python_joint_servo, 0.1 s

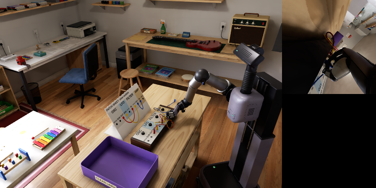R joints 130 -7 -21 127 -33 82 -62, 525 -202 74, 91 -29 -28, 29 96 -4, 0, tips 15 30 90, 15 47 92, 6 38 52, -9 37 46. Torso joints 700. Base. Camera 911 1057 1068, -14 -84 -52, -98 18 -4
arm.servo_j([2.263, -0.116, -0.368, 2.225, -0.573, 1.428, -1.078])
arm.gripper.move(0.000)
arm.move_thumb(0.015, 0.030, 0.090)
arm.move_index(0.015, 0.047, 0.092)
arm.move_middle(0.006, 0.038, 0.052)
arm.move_ring(-0.009, 0.037, 0.046)
torso.move(0.700)
base.move(0.000, 0.000, 0.000)

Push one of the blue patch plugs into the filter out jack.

arm.servo_j([2.261, -0.117, -0.370, 2.223, -0.574, 1.426, -1.078])
arm.gripper.move(0.001)
arm.move_thumb(0.014, 0.030, 0.090)
arm.move_index(0.015, 0.046, 0.092)
arm.move_ring(-0.009, 0.037, 0.047)
